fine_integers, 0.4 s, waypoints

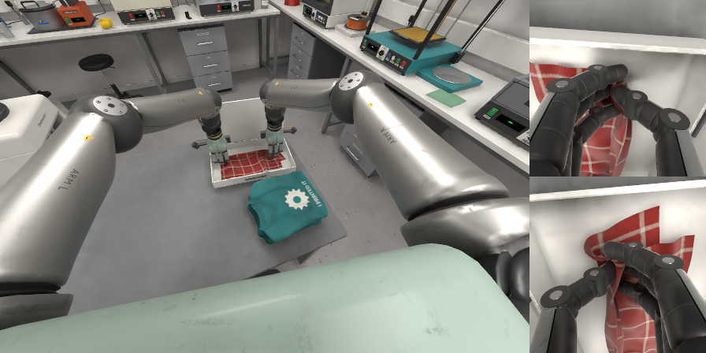R 682 -151 812, 2 -2 -100, -100 -6 -2, 1, tips 0 -8 142, 23 -4 142, 0 11 147, -23 4 145. L 674 85 813, 2 -1 -100, 100 5 2, 0, tips 0 4 142, 23 0 143, 0 -13 147, -23 -2 144. Base. Head -10 55. Camera 128 -13 1427, 56 -10 -82, -17 -98 0
68193,-15143,81201,-22834,21529,-432,89,0,-758,14204,2303,-416,14222,0,1101,14739,-2303,422,14463,67409,8458,81256,21545,22565,135,0,0,374,14224,2303,14,14286,0,-1340,14722,-2303,-169,14410,0,0,0,-1745,9606

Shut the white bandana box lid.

68725,-15128,81347,-22493,21227,-1005,3297,0,-2658,14504,2303,2378,14666,0,2501,14639,-2303,2347,14632,67943,8433,81439,21259,22258,739,3278,0,2560,14509,2303,-2416,14609,0,-2440,14622,-2303,-2426,14637,22,2,-1,-1745,9606
